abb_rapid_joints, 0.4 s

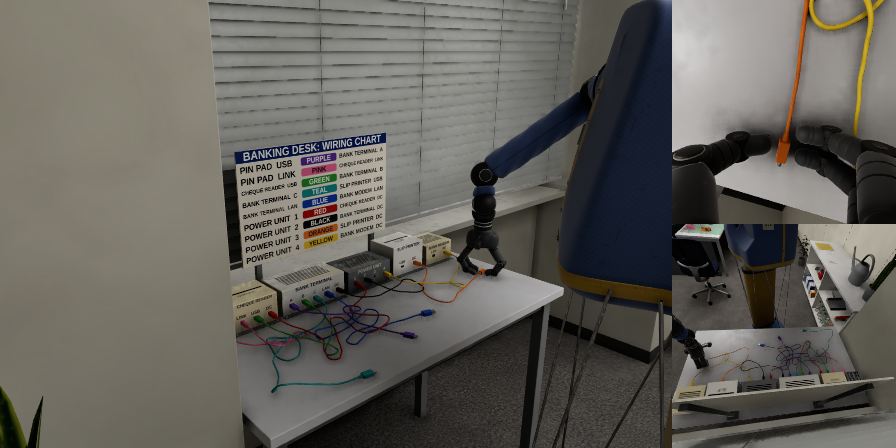R joints 70 85 -109 106 -54 -17 112, 456 -688 2, 0 -9 -100, 100 -7 1, 26, tips 0 -25 158, 15 22 158, -15 24 160. Torso joints 858. Camera 118 1081 721, 44 -85 -29, -89 -45 -2
MoveAbsJ [70.1,84.9,-109.2,105.9,-54.1,-17.2,112.0], vmax, fine, tool0;
g_MoveTo 26.0;
Set_thumb [0.0,-25.4,157.7];
Set_index [15.2,22.4,158.2];
Set_middle [-15.2,23.7,159.9];
Set_torso [858.3];

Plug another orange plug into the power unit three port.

MoveAbsJ [70.3,85.0,-108.9,106.3,-55.1,-17.5,112.4], vmax, fine, tool0;
g_MoveTo 32.4;
Set_thumb [0.0,-27.4,159.4];
Set_index [15.2,27.9,162.1];
Set_middle [-15.2,23.3,159.8];
